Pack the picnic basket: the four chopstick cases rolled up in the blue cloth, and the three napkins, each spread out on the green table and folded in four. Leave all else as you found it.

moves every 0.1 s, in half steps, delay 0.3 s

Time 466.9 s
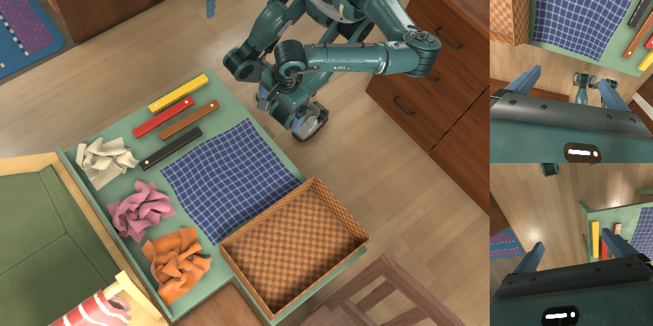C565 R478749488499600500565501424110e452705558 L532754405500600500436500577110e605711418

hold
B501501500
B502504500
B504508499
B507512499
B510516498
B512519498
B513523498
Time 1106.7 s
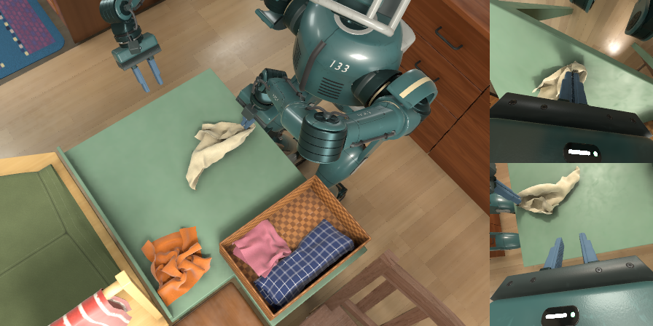C565 R451769431535582454420500440031e466735523 L512797418472596497569518430002e545703360

hold
R500500500503502500500
R500500500505506496500
R503500500508514493500
R504500501510520493500
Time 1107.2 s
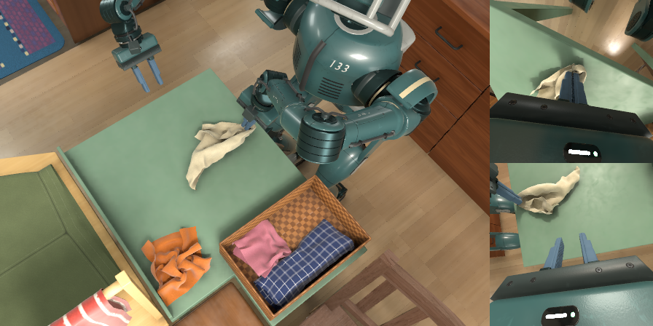C565 R451769431535582454420500440031e466735523 L512798418472596497569518430002e545704360

R507500500513524489500
R508500499514528488500e502488501
R510502497515530486500
R511502495514530488500
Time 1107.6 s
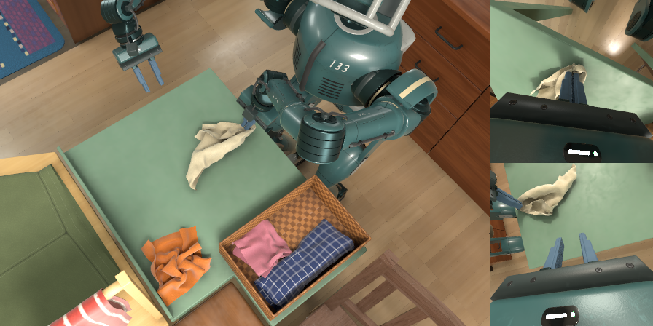C565 R451769431533583455415506448031e466734523 L512798418472596497569518430002e545704360

R512504494515530489500
R513504492515528489500
R514504491515528489500
R515504489515530489500
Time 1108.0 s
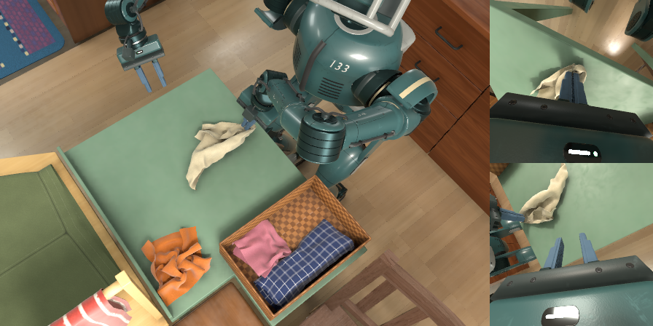C565 R453770431532585457407519469031e466732523 L512798418472596497569518430002e545704360

R517504490514530491500
R518506489513530489500
R519508487513530489500
R518508486514530491500
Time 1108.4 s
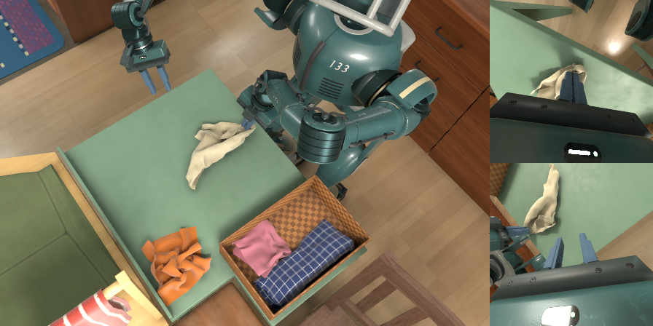C565 R457771429530587461405529493031e465731521 L512798418472596497569518430002e545704360

R521508485514532491500
R522508484514532491500
R522508484513530492500e495488484
R522510484513530492500e496482482
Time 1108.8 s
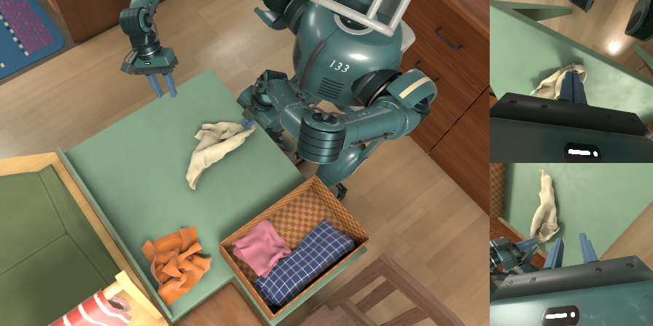C565 R461772426527589464408536518031e464730519 L512798418472596497569518430002e545704360

R523510482513532492500e494488481
R524512481513532492500e492494477
R527520477513532492500e492492474
R532528474513532492500
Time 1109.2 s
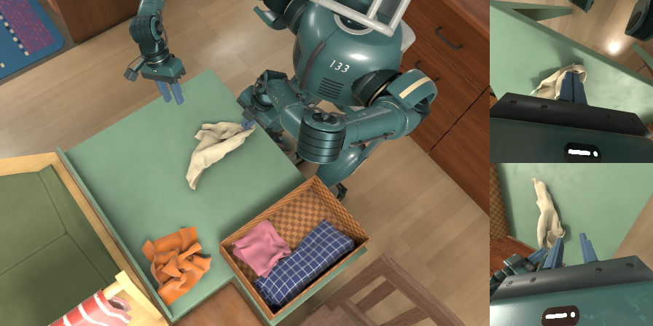C565 R465774423525591467418538543031e463728515 L512798418472596497569518430002e545704360

R535538466512530494500
R535546466511526495500
R531558468507516498500
R524564471
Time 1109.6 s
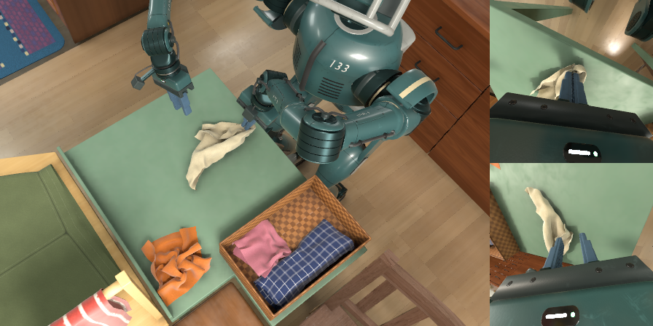C565 R471778418522593471433536565031e461726509 L512798418472596497569518430002e545704360

R517560477500502500500
R511554485
R506538492
R504524495
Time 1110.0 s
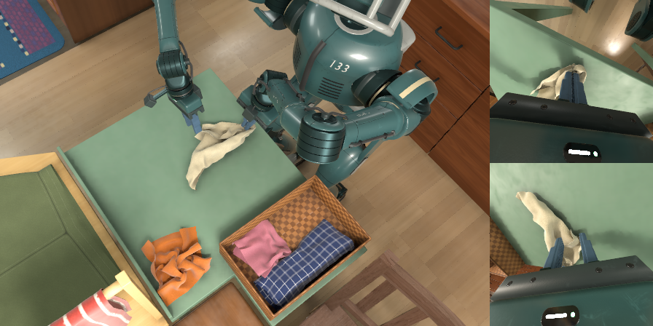C565 R478790411521594473443534575031e459728500 L512798418472596497569518430002e545704360

R501512498
hold
R500500500
hold
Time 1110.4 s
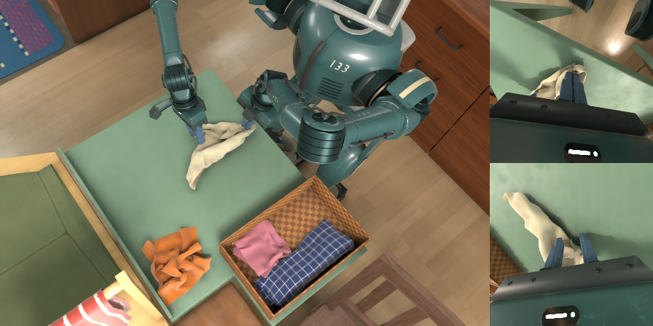C565 R480799409520594473443534575031e458732496 L512798418472596497569518430002e545704360

R500498500500500500489
hold
R500498500
hold
R500500500500500500490
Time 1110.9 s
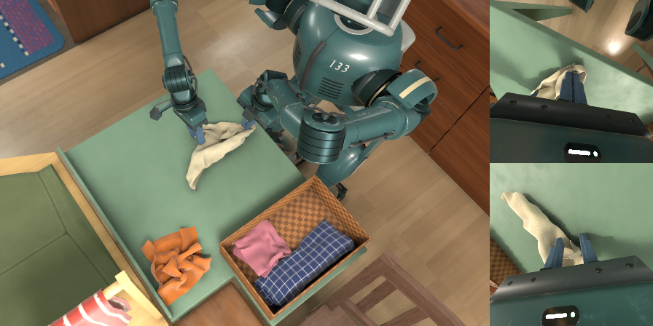C565 R480800409520594473443534575026e458732496 L512798418472596497569518430002e545704360

R500500500
R500498500500500500494
R500498500500500500495
R500498500
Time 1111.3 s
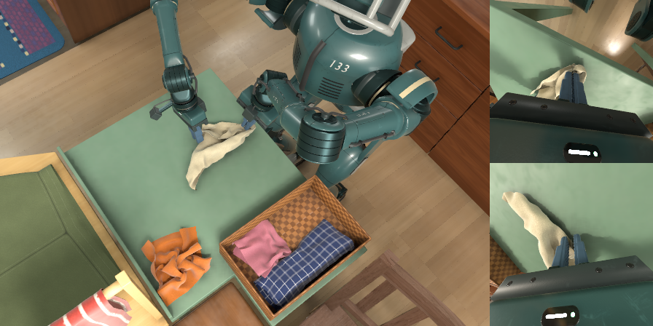C565 R480799409520594473443534575010e458732496 L512798418472596497569518430002e545704360

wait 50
R500498500
hold
hold
hold
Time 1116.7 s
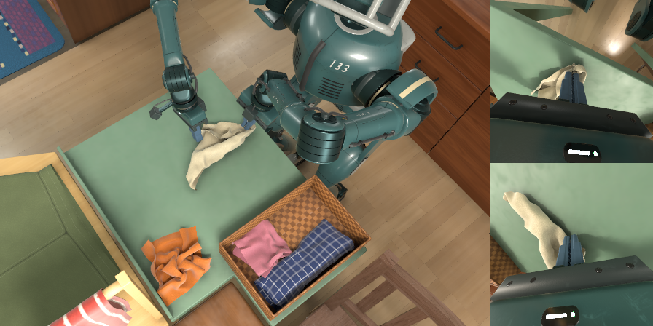C565 R480799409520594473443534575002e458732496 L512798418472596497569518430002e545704360

R500494500
R500484500 L501498496501498498500
R498470499 L503496492502496497500
R497456498502502501500e503476500 L504494488502496497500
R492444497503504502500e504466498 L503488482502494497500
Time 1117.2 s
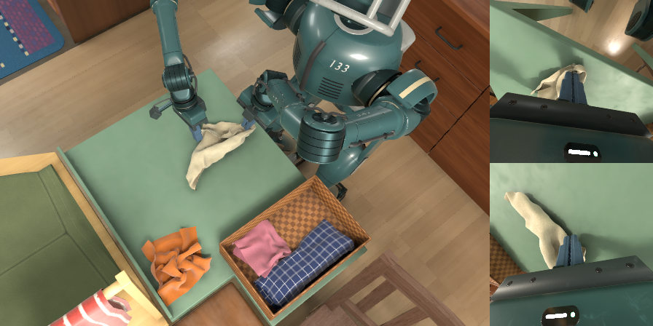C565 R480798409520594473443534575002e458732496 L512798418472596497569518430002e545704360

R491440496504504501500 L502482477505492496500
R489440495504506501500 L501474468505488496500
R486440495504510501500 L498468462505484496500
R485446497504514501500 L494462458504482498500e542482466
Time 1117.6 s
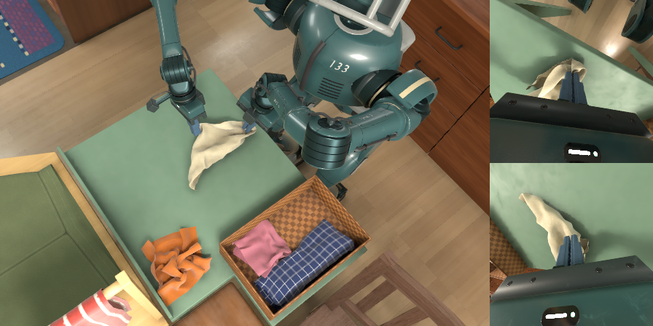C565 R479788408519595474445532577002e459727496 L513796415474597498573518434002e548703357

R485456497503516502500 L488458456506480499500e544482468
R485464497503516502500 L485456459507480498500e541486471
R484466498503516502500 L484454458507480498500
R484468498502518501500 L484454458504480498500
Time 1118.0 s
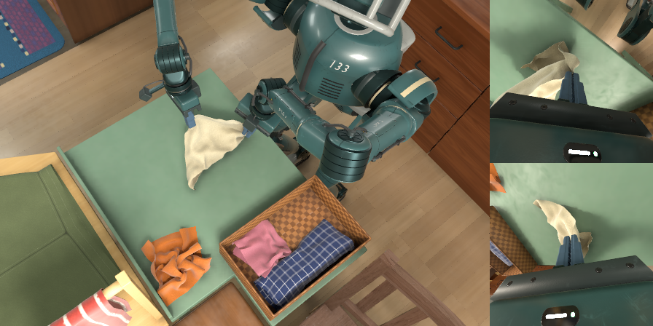C565 R476776407516596476451529582002e460721496 L513788407476597499580519444002e556701349

R484470498502518501500 L482454460504480498500
R482468497502518501500 L478454462506480499500
R484466495503518502500 L477452463506480499500
R482464497503518502500 L476452462504480498500
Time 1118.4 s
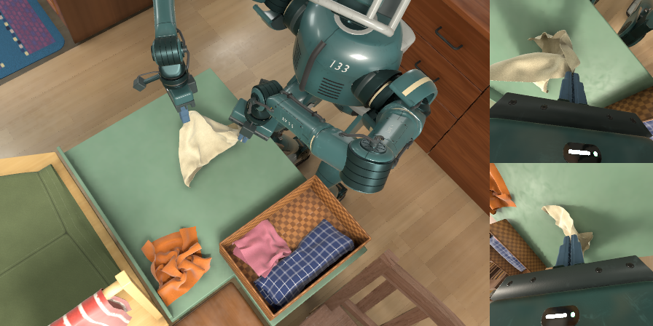C565 R473768407511596475462527588002e461717495 L509778398478597500588520457002e564699343

R482464497502518501500 L474454464504482498500e517490497
R481462496502518501500 L473454465504482498500e513488499
R482464494503516500500 L473454465504482498500e510492500
R482462494503516500500 L473454465504482501500e507494500
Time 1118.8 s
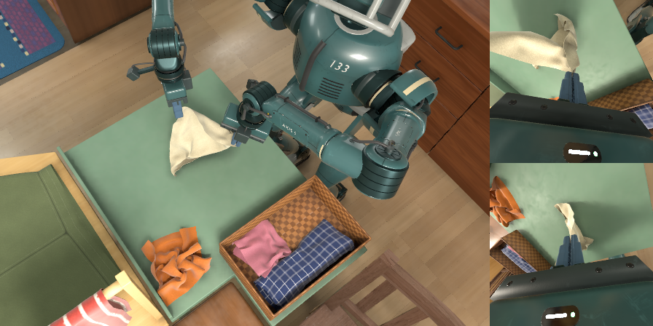C565 R469761406507597476474525593002e462714494 L505768389478598501594521472002e570698340

R482464494502516501500 L472456467503482500500e503494502
R482462494502516501500 L470454466504484498500e498494506
R481464496503518500500 L469454468504484498500
R482464494503518500500 L469454468504484498500
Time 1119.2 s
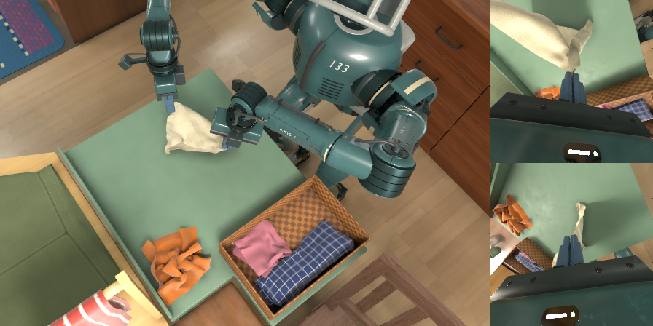C565 R465753405504597477486523596002e463710492 L499758382479598502597521485002e573696340

R482464494502516501500 L469454468503484500500
R482466494502516501500 L466456468503484500500
R480466493503516500500e512476484 L465456470503484500500
R482468494503514500500 L467460474503486500500
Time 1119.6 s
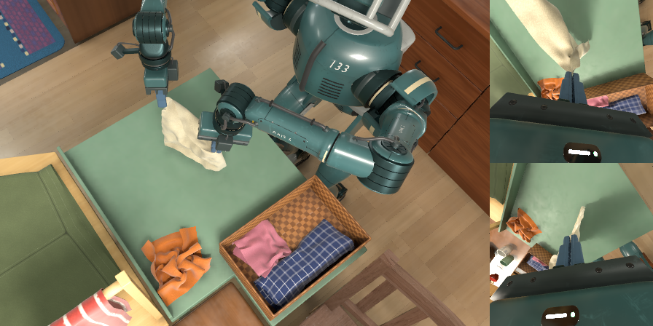C565 R461745404501598478498522598002e465706490 L493748375480598503598520498002e571695342

R485474497502512501500 L474466478503488500500
R490482497502508501500 L481478486
R492490497502506501500 L487486491500496500500e493492512
L494494495
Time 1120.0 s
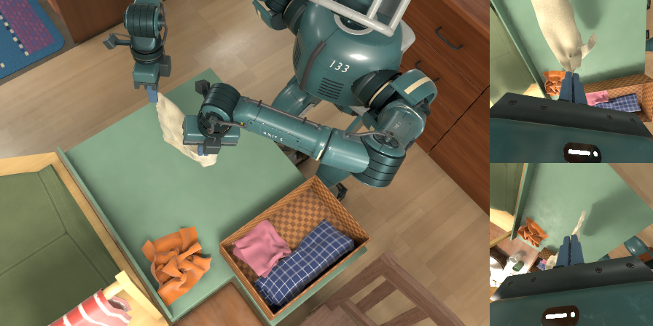C565 R457737402498598480509520598002e467701486 L486738368481598503598519509002e568694344

R500498500
L500500500
R500500500
hold
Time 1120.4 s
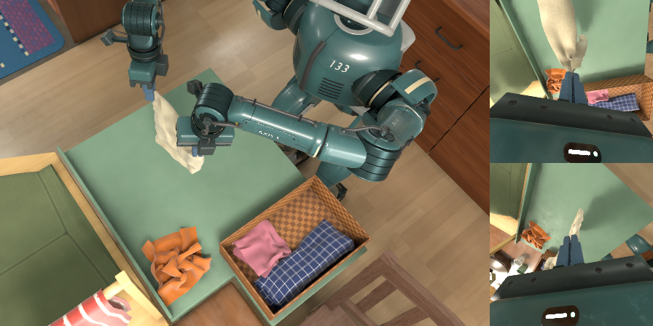C565 R456736402497598481513520597002e468700485 L484736367481598503598519511002e566693347

hold
hold
hold
hold
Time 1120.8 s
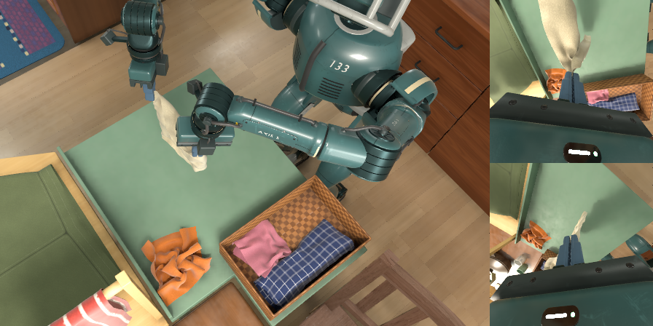C565 R456736402497598481512520597002e468700485 L484736367481598503598519511002e566693347

hold
hold
hold
hold
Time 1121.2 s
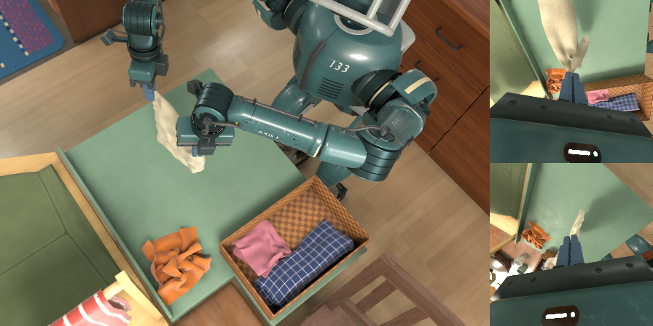C565 R456736402497598481512520597002e468700485 L484736367481598503598519511002e566693347

hold
hold
hold
hold
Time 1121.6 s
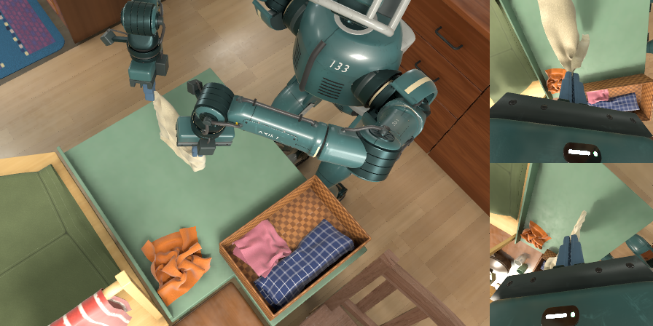C565 R456736402497598481512520597002e468700485 L484736367481598503598519511002e566693347

hold
hold
hold
hold
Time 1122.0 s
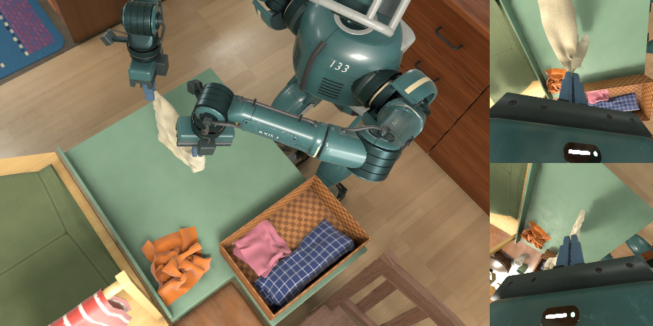C565 R456736402497598481512520597002e468700485 L484736367481598503598519511002e566693347

hold
hold
hold
hold
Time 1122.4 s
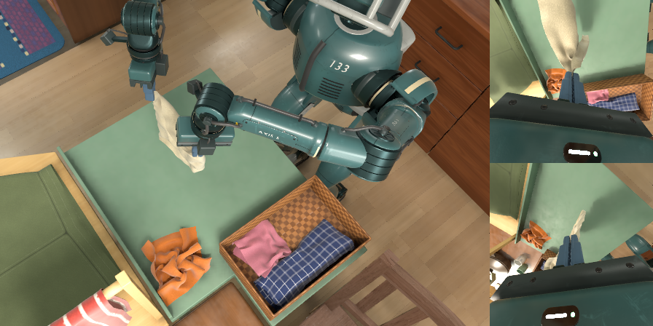C565 R456736402497598481512520597002e468700485 L484736367481598503598519511002e566693347

hold
hold
hold
hold
hold
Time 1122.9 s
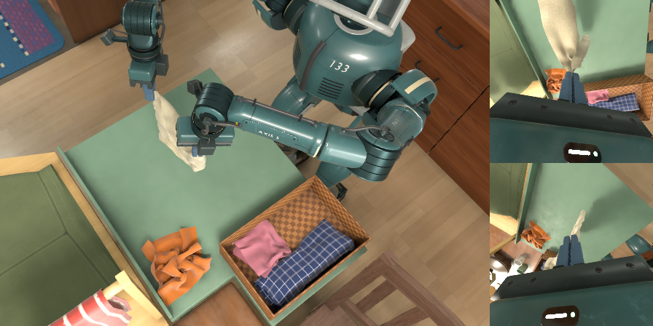C565 R456736402497598481512520597002e468700485 L484736367481598503598519511002e566693347

hold
hold
hold
hold
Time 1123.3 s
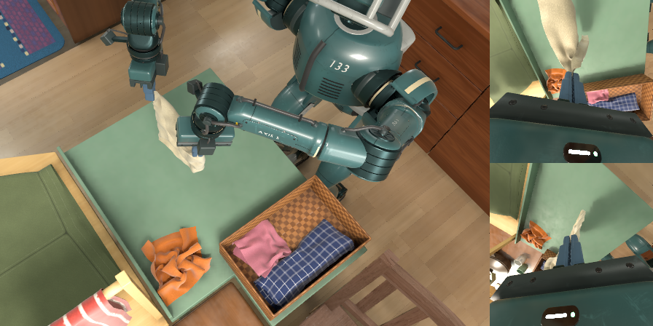C565 R456736402497598481512520597002e468700485 L484736367481598503598519511002e566693347

hold
R502498501501500498500 L503498502500502500500
R505498506 L505498504500508497500
R509496512502500497500 L508496509500516497500
R513494517504500495500 L512496514498524496500
R515494521504500495500 L518494516498530496500
R518494523505500496500 L519494519498532496500
R519494524506500495500 L520494520498534496500
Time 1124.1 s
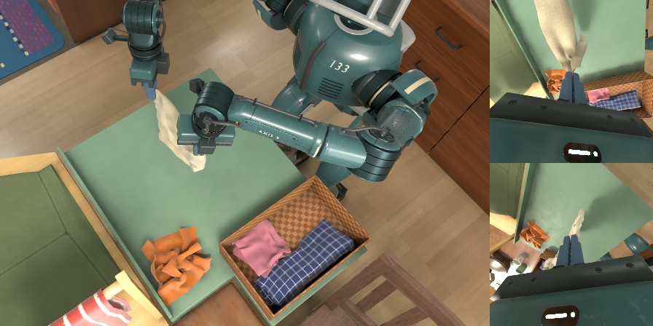C565 R457735403498598482513518597002e468700485 L485735368482598504598518505002e566693347

R519496524506500495500 L520496520498534496500e502498501
R518496523505500496500 L520496520498534496500e502496501
R519496524505500496500 L520496520498536496500
R518498526505500496500 L520496520500536497500
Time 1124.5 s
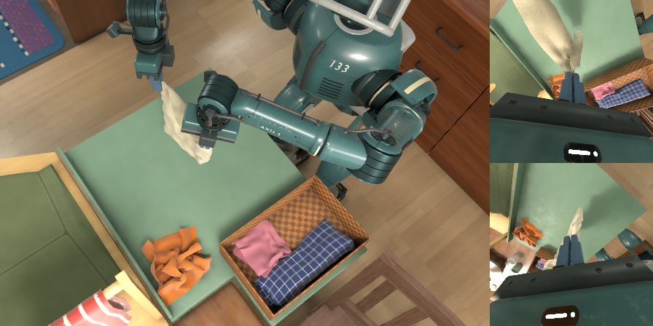C565 R461734408502599485513514598002e468699488 L489734372486599505597515481002e566694346

R517500525505500496500 L519498519500534497500
R518498526504500495500 L520498520500536497500
R519498524504500495500 L520500520500536497500e500500500
R518500523505500496500 L520500520500536497500e502498501
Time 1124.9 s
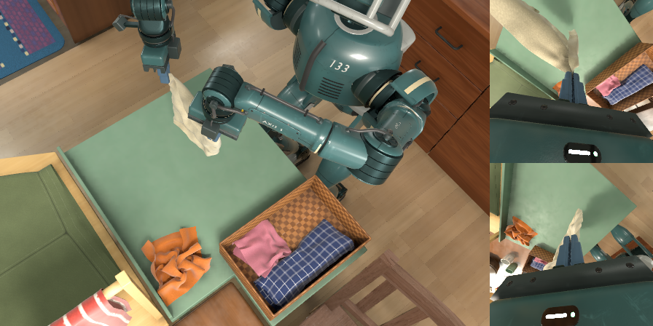C565 R464733414504599489513510599002e468699492 L493733376490599507589512456002e567694345

R519502524505500496500 L520500520500536497500
R518502526505500496500 L522502521501534498500
R517502525505500496500 L520502520501534498500
R517504525505500496500 L520504520501536498500
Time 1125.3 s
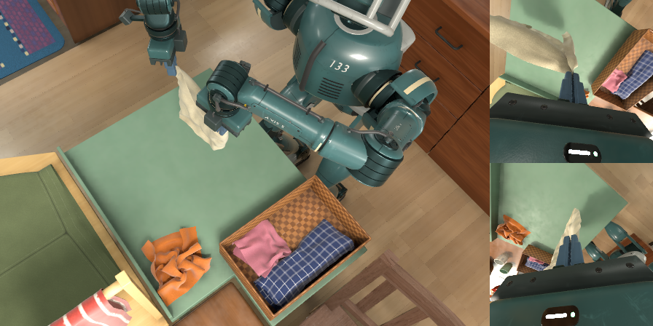C565 R468733419507599492514507599002e468699495 L497733380494599509574510434002e567694345

R517504525505500496500 L519506521501536498500e498504499
R517504525504500498500 L521506523501536498500e500502497
R518506526504500498500 L522504521501534498500e500504497
R516506522504500498500 L520506517501530498500
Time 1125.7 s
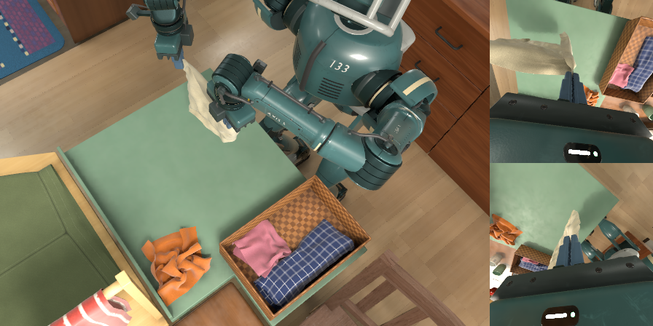C565 R472734424509599496514503599002e469700499 L502734385498599510554509417002e566696344

R513506519 L515506516502528501500
R508504513501500498500 L511504513502520501500
R506502509501500498500 L507502508500512500500
hold
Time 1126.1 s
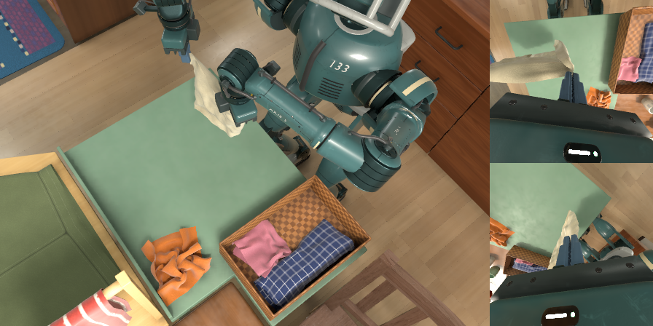C565 R476735430511599499514500599002e469701503 L506735389502599511532509406002e566697343

hold
hold
hold
hold
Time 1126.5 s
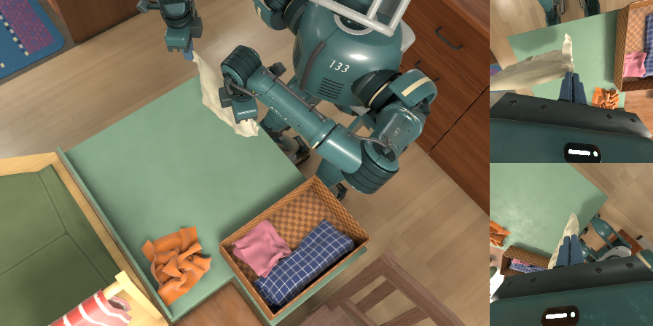C565 R477736432511599499514499599002e469701505 L508735391502599511522510403002e566698343

hold
hold
hold
hold
